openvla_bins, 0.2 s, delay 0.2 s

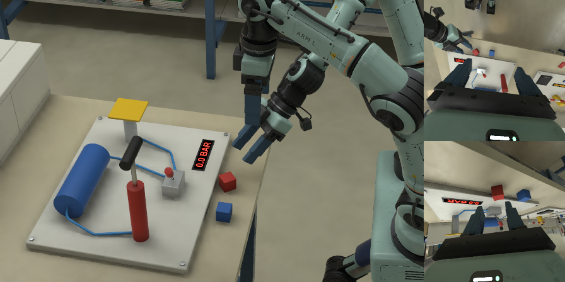R 75 23 1637, -61 75 26, 41 58 -70, 47. L 88 -74 1364, 1 77 64, -22 62 -75, 94. Camera 1144, -1 -77 -64

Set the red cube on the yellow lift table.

127 129 128 127 127 129 128 128 128 128 128 128 128 255
